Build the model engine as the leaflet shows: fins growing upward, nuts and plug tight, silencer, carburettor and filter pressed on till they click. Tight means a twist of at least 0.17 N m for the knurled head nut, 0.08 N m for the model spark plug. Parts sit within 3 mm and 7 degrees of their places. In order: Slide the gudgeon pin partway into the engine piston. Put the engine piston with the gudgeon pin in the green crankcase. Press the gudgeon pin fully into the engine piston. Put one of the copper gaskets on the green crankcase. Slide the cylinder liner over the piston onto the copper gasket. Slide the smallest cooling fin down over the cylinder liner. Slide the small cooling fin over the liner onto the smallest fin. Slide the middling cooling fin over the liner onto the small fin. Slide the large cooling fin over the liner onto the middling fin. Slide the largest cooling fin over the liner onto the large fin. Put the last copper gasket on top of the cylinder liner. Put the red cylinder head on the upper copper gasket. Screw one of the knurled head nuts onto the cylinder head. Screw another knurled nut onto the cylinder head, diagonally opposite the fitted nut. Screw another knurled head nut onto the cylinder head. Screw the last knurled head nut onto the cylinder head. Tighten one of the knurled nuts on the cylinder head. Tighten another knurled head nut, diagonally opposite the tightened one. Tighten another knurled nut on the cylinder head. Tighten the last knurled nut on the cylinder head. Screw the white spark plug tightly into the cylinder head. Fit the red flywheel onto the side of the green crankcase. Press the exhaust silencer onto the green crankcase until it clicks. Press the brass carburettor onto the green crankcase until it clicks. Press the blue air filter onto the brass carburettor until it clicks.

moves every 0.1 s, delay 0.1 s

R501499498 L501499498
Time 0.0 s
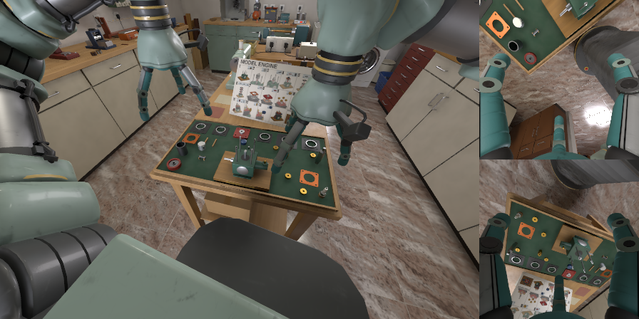C548 R532559311500600500407500537142t500418647i571541647m429541647e595517284 L460549341500600500593500463142t500582647i571459647m429459647e399517321 E522547

B504497494
B514491480
B526484463
L507499502 B532480455
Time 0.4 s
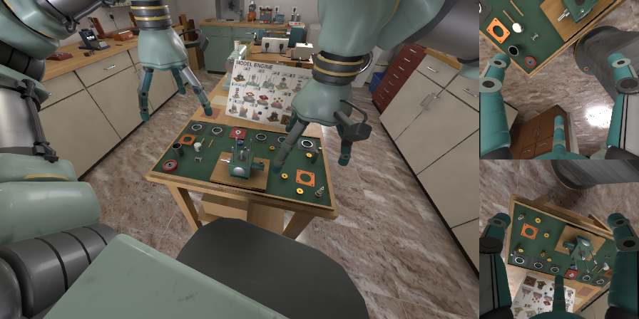C547 R533559311501600500407501537142t500418647i571541647m429541647e595518286 L461549342501600500593499463142t500582647i571459647m429459647e399517320 E522547

B530482458
B519488474
hold
hold
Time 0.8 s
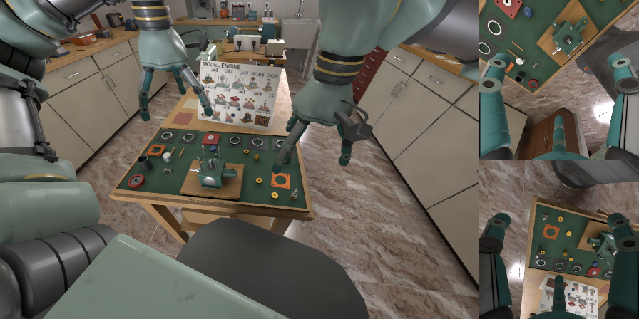C548 R531560310499600499407499537142t500418647i571541647m429541647e591517282 L459549340499600499593501463142t500582647i571459647m429459647e395517318 E522547

hold
hold
R506502506
hold
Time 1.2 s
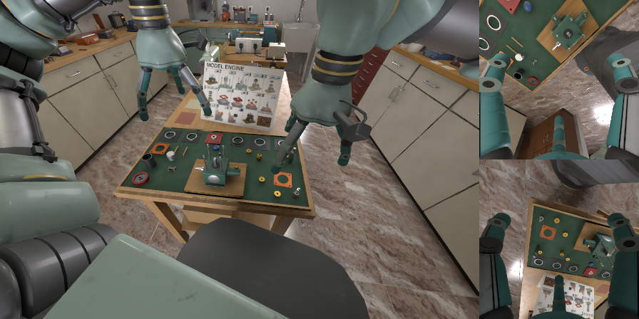C547 R532559311500600500407500537142t500418647i571541647m429541647e596517285 L460549341501600500593499463142t500582647i571459647m429459647e400517321 E522547

hold
hold
hold
hold
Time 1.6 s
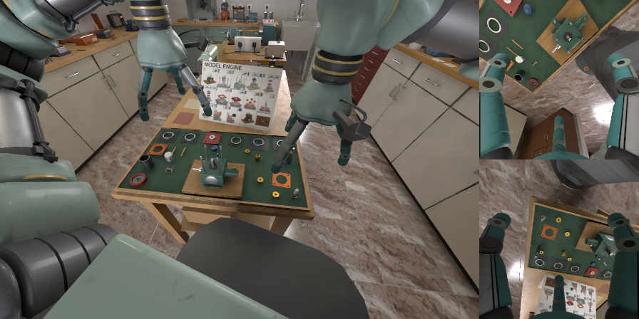C548 R532559311500600500407500537142t500418647i571541647m429541647e594517284 L460549341500600500593500463142t500582647i571459647m429459647e399517320 E522547

hold
hold
L497506501500499500500t500495500i495503500m504503500
R500499498 L490515502500497500500t500488500i489506500m511506500
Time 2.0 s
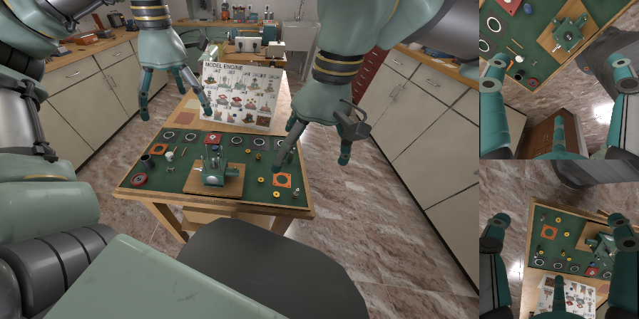C548 R532559311500600500407500537142t500418647i571541647m429541647e595517284 L460549341500600500593500463142t500581647i570460647m430460647e399517321 E522547

L480528506500495500500t500488500i490506500m510506500
L474538509500494500500t500491500i491505500m509505500
L469546512500493500500t500494500i490506500m510505500
L467550512500492500500t500495500i490506500m510505500
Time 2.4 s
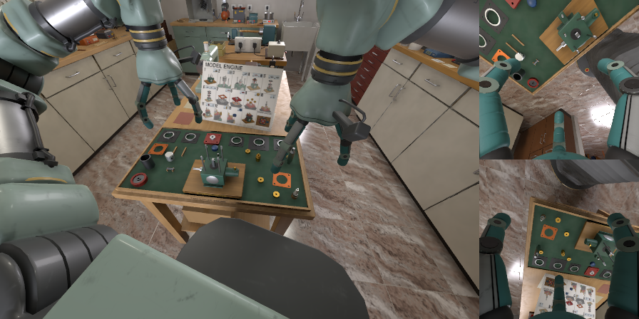C548 R532559311500600500407500537142t500418647i571541647m429541647e594517284 L454559344500600499595500468118t500568647i558467647m442466647e394523320 E522547

L466552513501492500500t500495500i491505500m509505500
L465553513501492501500t500493500i490506500m509506500
L465553513501492501500t500492500i490506500m510506500
L465552512500492501500t500492500i490506500m510506500
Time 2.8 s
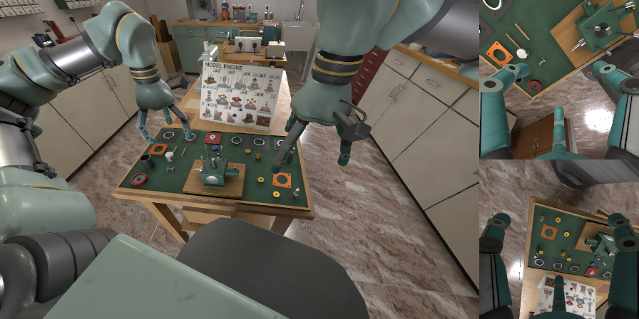C548 R532559311500600500407500537142t500418647i571541647m429541647e595517284 L442577349500600500597500477094t500560647i546474647m454473647e385535315 E522547

L467549512500492500500t500492500i490506500m510506500
L470545511501493500500t500492500i490506500m510506500
L476536508501494500500t500492500i489506500m511506500
L483525506501496500500t500489500i489506500m511506500
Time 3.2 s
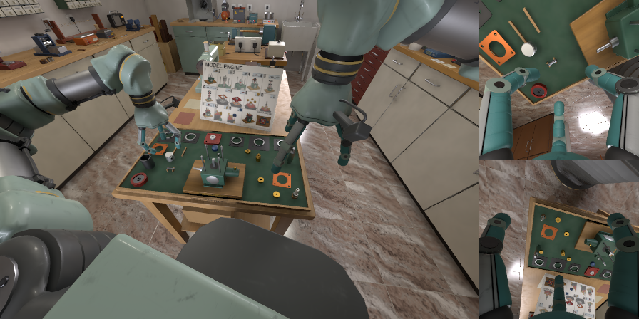C548 R532559311500600500407500537142t500418647i571541647m429541647e595517284 L430595353500600500599500487065t500548647i532482647m468481647e378545308 E522547

L491513503t500488500i489506500m511506500
Lt500488500i489507500m511507500
Lt500487500i495503500m507504500
Lt500487499i494503499m506503499
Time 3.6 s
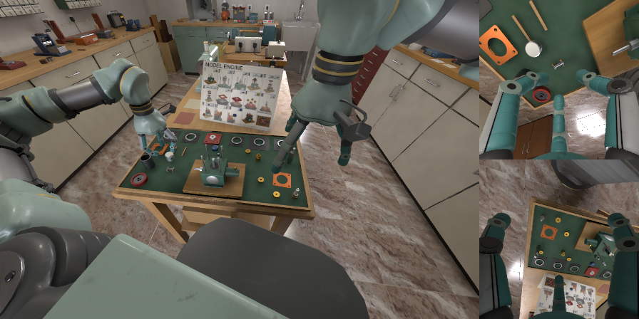C548 R532559311500600500407500537142t500418647i571541647m429541647e595517284 L428599354500600500599500488036t500533647i520489647m480488647e376546307 E522547

Lt500487499m504502499
Lt500497499i493504498m506504498
Lt500493497i486508494m514508494
Lt500499500i499501500m501501500
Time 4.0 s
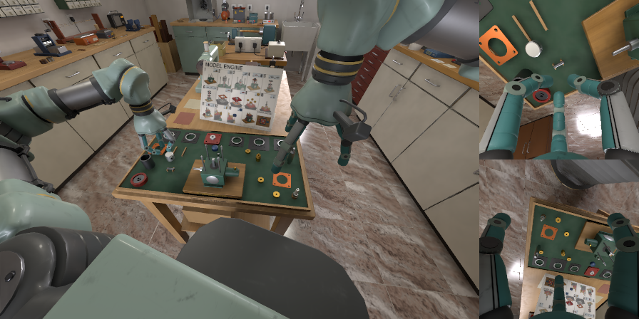C548 R532559311500600500407500537142t500418647i571541647m429541647e595517284 L428599354500600500599500488022t500523646i514491646m485491646e376546307 E522547

L501497497t500493498i495503497m505503497
Lt500499502i507496503m493496503
Lt500499500i500500499m501500500
Lt500501502i506497503m494497503
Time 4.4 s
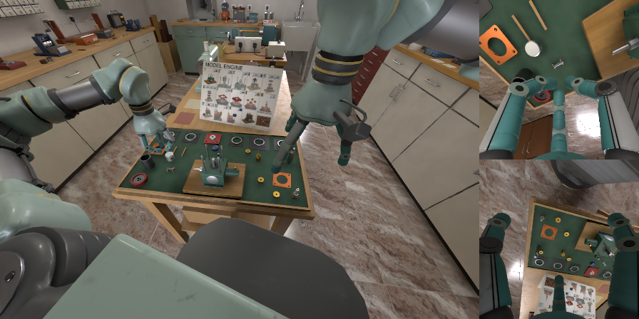C548 R532559311500600500407500537142t500418647i571541647m429541647e595517284 L428598354500600500599500488015t500518646i512493645m487493645e376546307 E522547

Lt500501501i504498502
L501498499
hold
L501500499
L503506500
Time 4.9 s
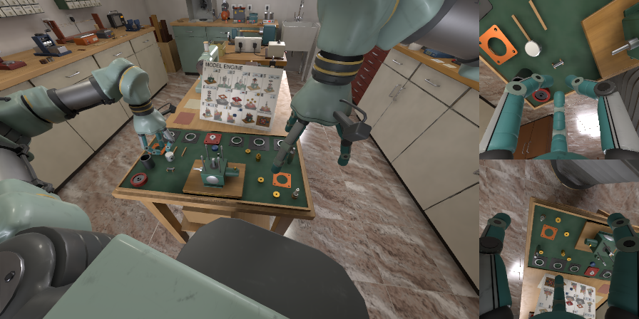C548 R532559311500600500407500537142t500418647i571541647m429541647e595517284 L428598354500600500599500488021t500519647i516491647m484491647e376546307 E522547

L504515502
L507524503
L507527504
L507524504
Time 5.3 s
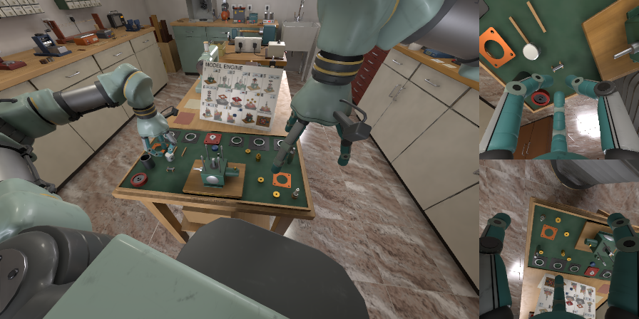C548 R532559311500600500407500537142t500418647i571541647m429541647e595517284 L429603355500600500599500488021t500519647i516491647m484491647e377547308 E522547

L505517502
L503509501
hold
hold
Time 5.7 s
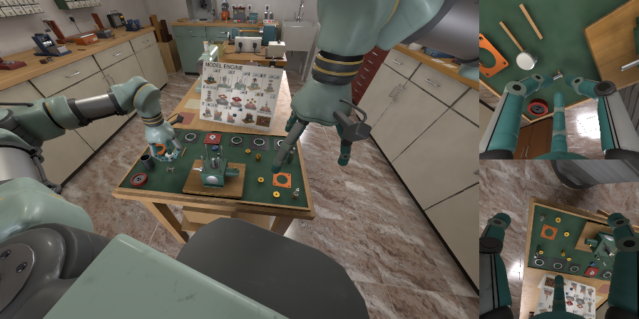C548 R532559311500600500407500537142t500418647i571541647m429541647e595517284 L431610356500600500599500488021t500519647i516491647m484491647e378549309 E522547

hold
L500507499
L500516499500501500500
L500523498
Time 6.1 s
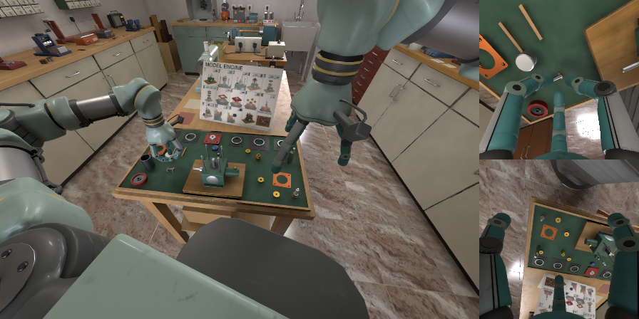C548 R532559311500600500407500537142t500418647i571541647m429541647e595517284 L431611357500600500599500488021t500519647i516491647m484491647e378549310 E522547

L500524498
L500521498
L500517499
L501510499
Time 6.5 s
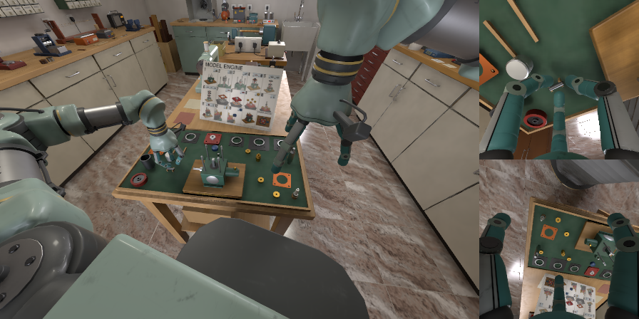C548 R532559311500600500407500537142t500418647i571541647m429541647e595517284 L431620356500600500599500488021t500519647i516491647m484491647e379552310 E522547

hold
hold
L500499498t500496500i496502500m504502500
Lt500495500m505502500
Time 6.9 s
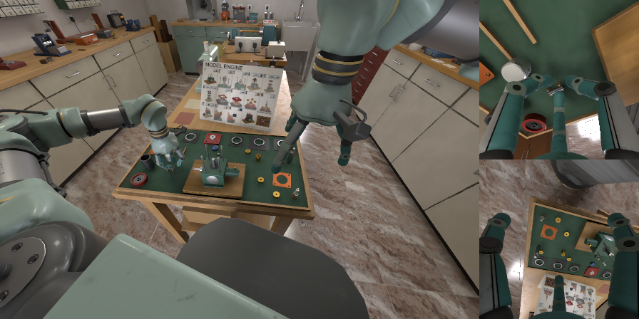C548 R532559311500600500407500537142t500418647i571541647m429541647e595517284 L431622356500600500599500487021t500519647i516491647m484491647e379552310 E522547

Lt500495500i495503500m505503500
Lt500495500i495503500m505503500
Lt500495500i495503500m505503500
Lt500495500i495503500m505503500
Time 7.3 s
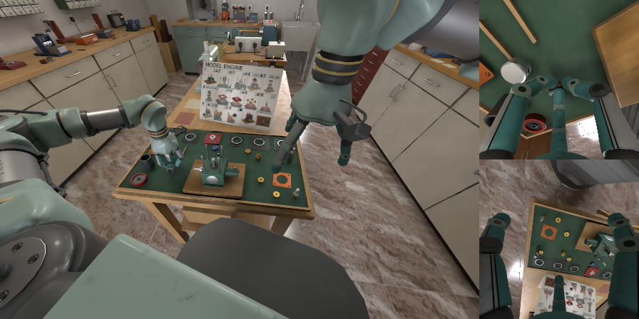C548 R532559311500600500407500537142t500418647i571541647m429541647e595517284 L431622356500600500599500487008t500512647i510494647m490494647e379552310 E522547

Lt500495500i495503500m505503500
Lt500495500i495503500m505503500
Lt500497498i496503497m505503497
Lt500495497i494504496m507504496
Li493504496
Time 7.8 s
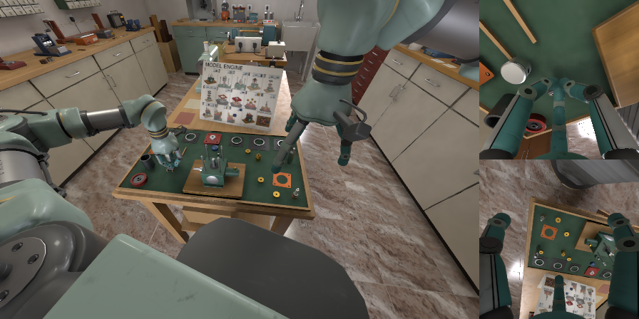C548 R532559311500600500407500537142t500418647i571541647m429541647e595517284 L431622356500600500599500488000t500508647i506497647m494497648e379552310 E522547

Lt500495498
hold
Li494503497
hold
L500498498t500496498i495502497m505503497
L499498496t500502499i501499498m499499498
L497498494t500509500i508495499m492495499
L496497493t500511500i510494500m490494500
L496497493500499499500
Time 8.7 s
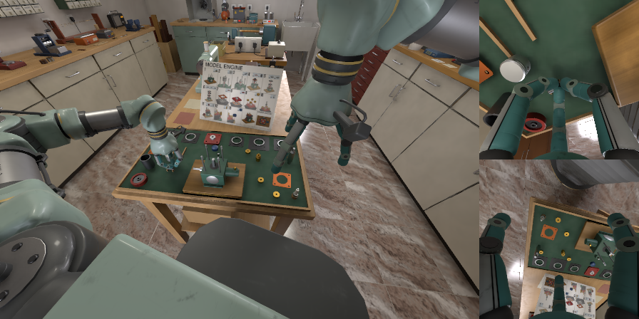C548 R532559311500600500407500537142t500418647i571541647m429541647e595517284 L430622355500600500599500487008t500513647i510494646m490494646e378552309 E522547

L496498493
L497498494
hold
hold
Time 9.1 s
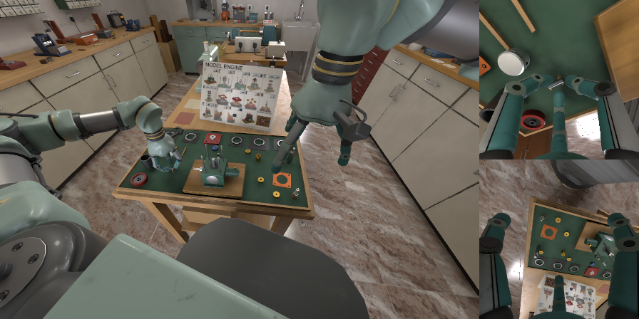C548 R532559311500600500407500537142t500418647i571541647m429541647e595517284 L429622353501600500599499488022t500519647i517490647m483490647e376552307 E522547

hold
L500502499501500501500
L500507498
L500510498
L501511498
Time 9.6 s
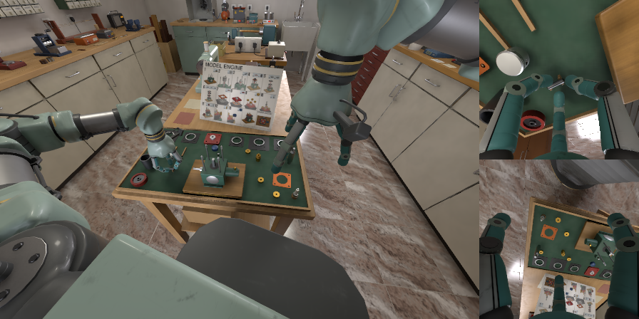C548 R532559311500600500407500537142t500418647i571541647m429541647e595517284 L428623353500600500599500488022t500519647i517490647m483490647e376553307 E522547

L501507499
hold
hold
Lt500495500i496503500m505503500
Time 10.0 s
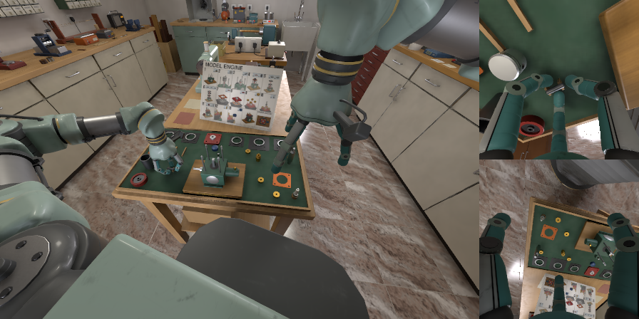C548 R532559311500600500407500537142t500418647i571541647m429541647e595517284 L429626353500600500599500488022t500519647i517490647m483490647e377553307 E522547

Li495503500
Lt500495500i495503500m506503500
Lt500495500i494503499m506503499
Lt500495500i494503499m506503499
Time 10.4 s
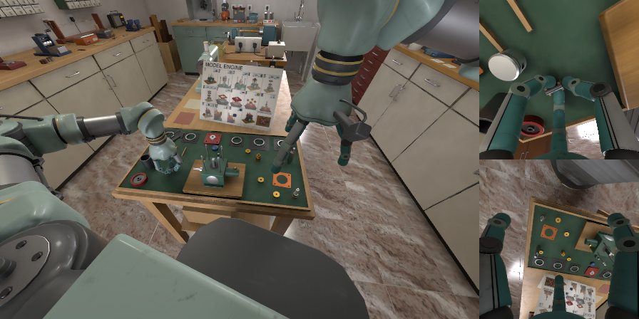C548 R532559311500600500407500537142t500418647i571541647m429541647e595517284 L429626353500600500599500488010t500513647i511494647m489493648e377553307 E522547

Lt500499500i495503500m501501499
Lt500497498i496502498m505503497
Li496502497
Lm506503497
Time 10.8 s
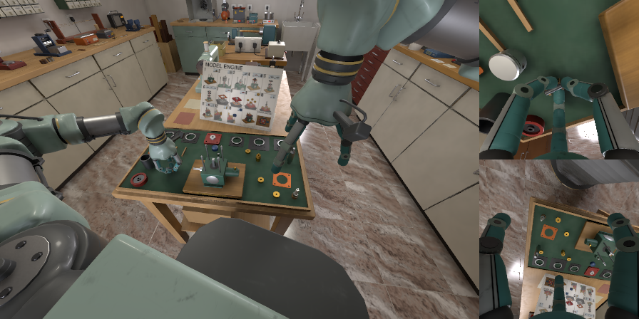C548 R532559311500600500407500537142t500418647i571541647m429541647e595517284 L429626353500600501599500488008t500512647i510494648m489494647e377553307 E522547

hold
Lm505503498
hold
hold
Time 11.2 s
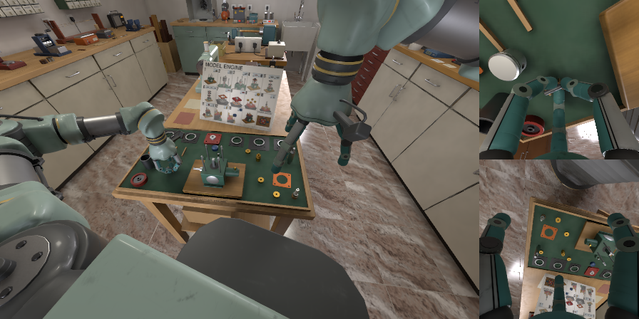C548 R532559311500600500407500537142t500418647i571541647m429541647e595517284 L429626353500600500599500488007t500511646i510494647m490494647e377553307 E522547

L500494499
L500490499
L500488500500504501500
L500487501501509501500
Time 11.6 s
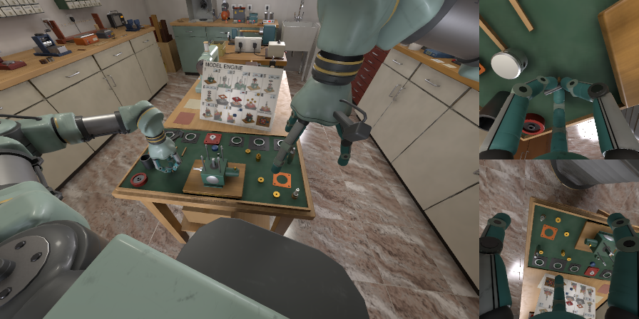C548 R532559311500600500407500537142t500418647i571541647m429541647e595517284 L428624353500600500599500488007t500511646i510494647m490494647e376553307 E522547

L499486504501519503500
L498484507502529504500
L497483510502536505500
L497482510502539505500
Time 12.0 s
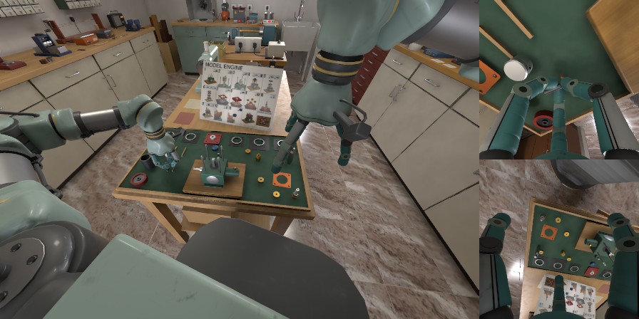C548 R532559311500600500407500537142t500418647i571541647m429541647e595517284 L428620355497600502594503466007t500511646i510494647m490494647e377552308 E522547

L497484509502535504500
L498487506502528504500
L499491503501517503500
L500495501
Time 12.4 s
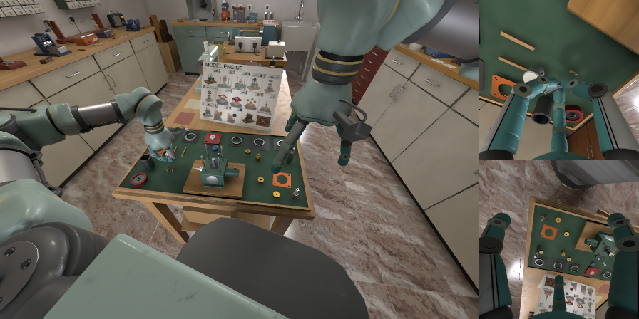C548 R532559311500600500407500537142t500418647i571541647m429541647e595517284 L427615359494600506574508433007t500511646i510494647m490494647e377550308 E522547

Lt500498499m505501497
L500498499500501500500
hold
hold
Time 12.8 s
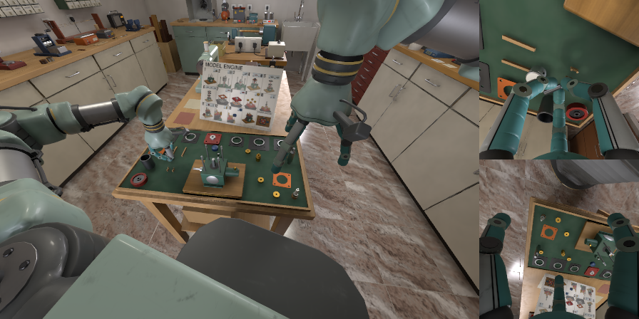C548 R532559311500600500407500537142t500418647i571541647m429541647e595517284 L426615359493600506570509430007t500511646i510494647m490494647e378550309 E522547

hold
L504507501500500499500e505499504
L508516503
L511523504499500498500
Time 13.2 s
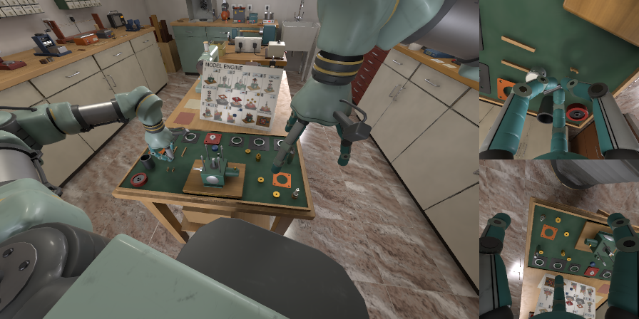C548 R532559311500600500407500537142t500418647i571541647m429541647e595517284 L427616359494600506570509430007t500511646i510494647m490494647e378550309 E522547

L511525505
L507520505499500498500
L502514504
L498507503t500499499i495501497m505502498
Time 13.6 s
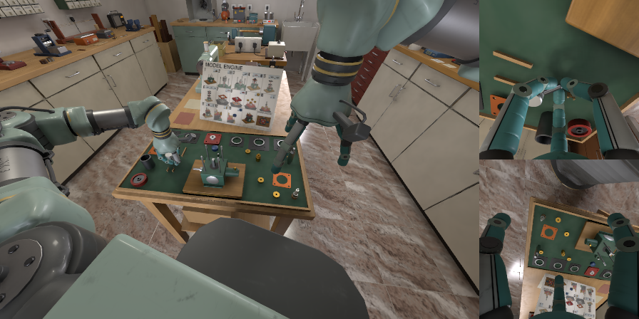C548 R532559311500600500407500537142t500418647i571541647m429541647e595518284 L430624361496600505571506429007t500511646i510494647m490494647e380552312 E522547

L496502503
L496500504
L495499504
L496498504
